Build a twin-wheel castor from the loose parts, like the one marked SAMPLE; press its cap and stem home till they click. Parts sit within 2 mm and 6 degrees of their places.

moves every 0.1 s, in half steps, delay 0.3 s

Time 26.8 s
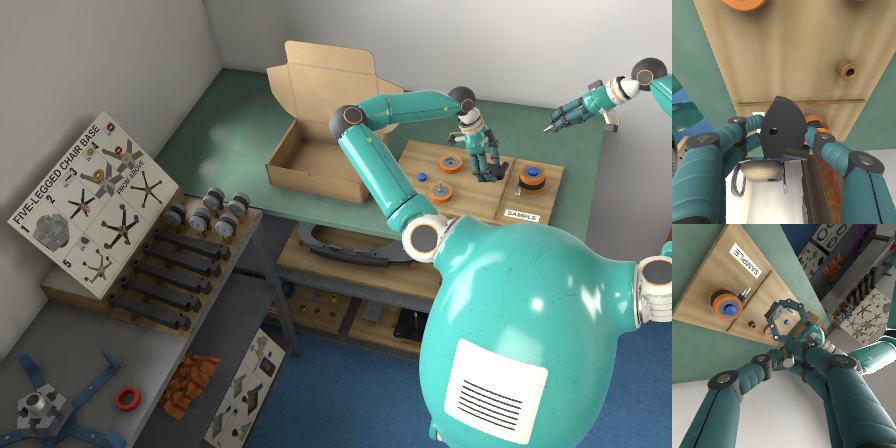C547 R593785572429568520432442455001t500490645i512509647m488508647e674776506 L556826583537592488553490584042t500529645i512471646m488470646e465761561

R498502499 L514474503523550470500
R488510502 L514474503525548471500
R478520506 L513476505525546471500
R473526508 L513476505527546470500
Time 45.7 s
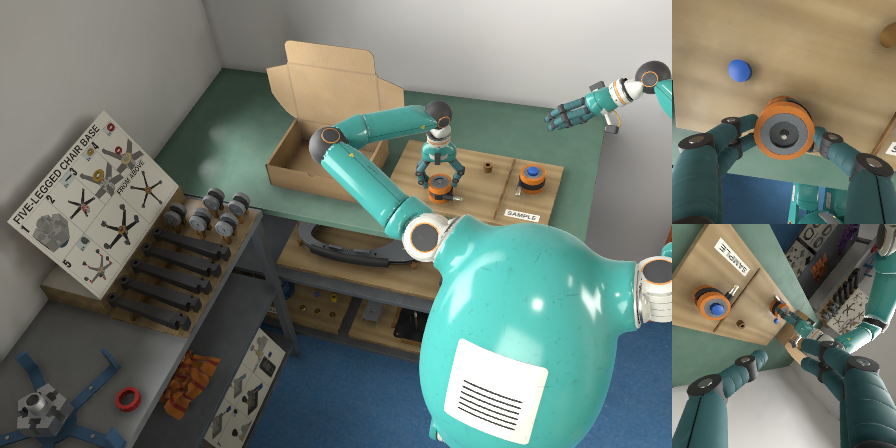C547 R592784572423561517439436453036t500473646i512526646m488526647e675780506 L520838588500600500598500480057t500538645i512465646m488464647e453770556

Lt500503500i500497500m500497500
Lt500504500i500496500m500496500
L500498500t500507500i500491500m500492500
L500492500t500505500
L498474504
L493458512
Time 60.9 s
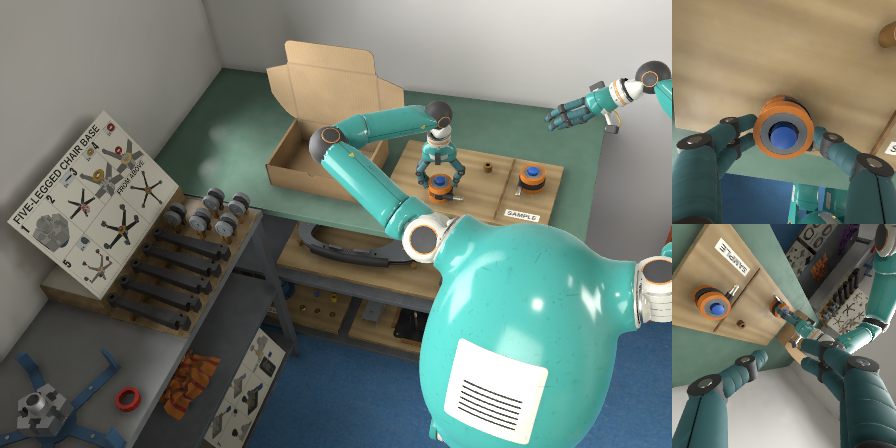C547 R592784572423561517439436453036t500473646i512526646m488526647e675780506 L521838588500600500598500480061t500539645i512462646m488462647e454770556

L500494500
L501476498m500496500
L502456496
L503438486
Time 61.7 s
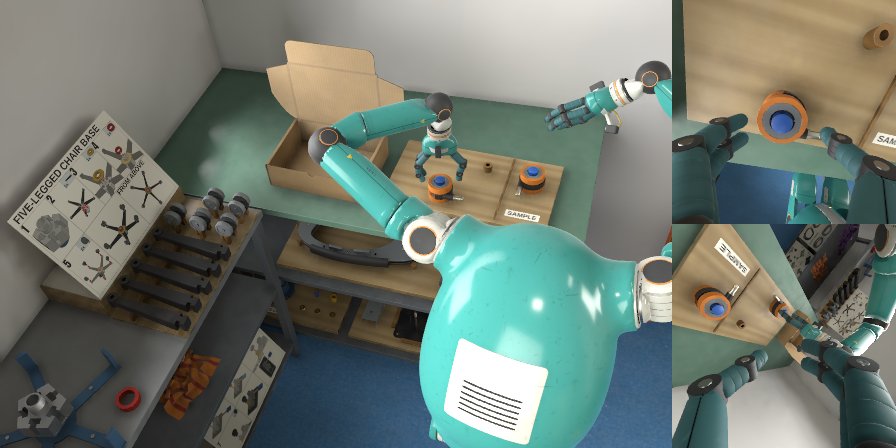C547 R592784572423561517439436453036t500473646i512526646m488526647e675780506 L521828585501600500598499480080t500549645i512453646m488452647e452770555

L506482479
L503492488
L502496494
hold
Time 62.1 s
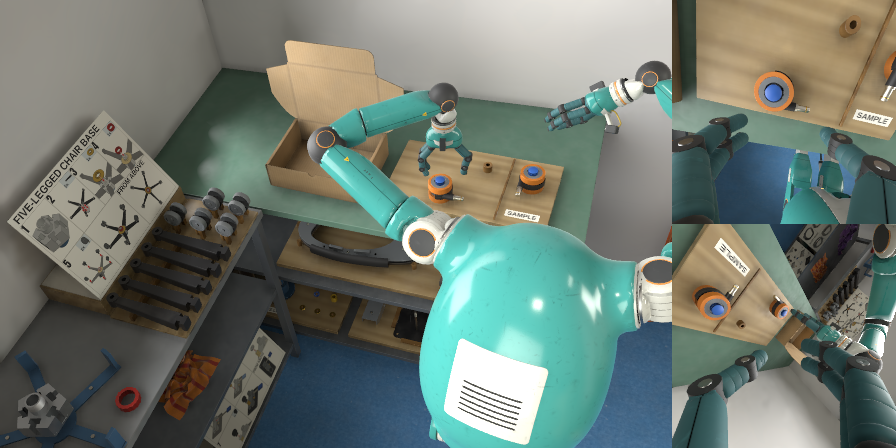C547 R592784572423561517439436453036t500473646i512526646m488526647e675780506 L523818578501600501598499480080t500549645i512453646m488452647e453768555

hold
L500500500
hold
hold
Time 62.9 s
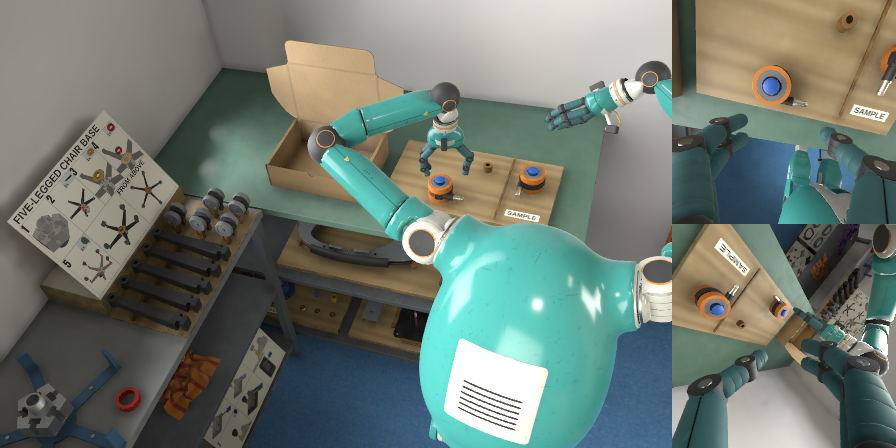C547 R592784572423561517439436453036t500473646i512526646m488526647e675780506 L524817577501600500598499480080t500549645i512453646m488452647e453768555

hold
hold
hold
hold
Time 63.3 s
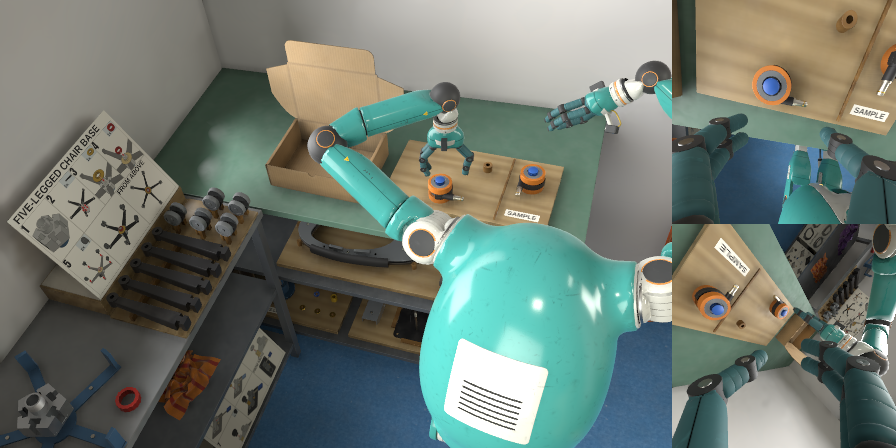C547 R592784572423561517439436453036t500473646i512526646m488526647e675780506 L524817577501600500598499480080t500549645i512453646m488452647e453768555

done
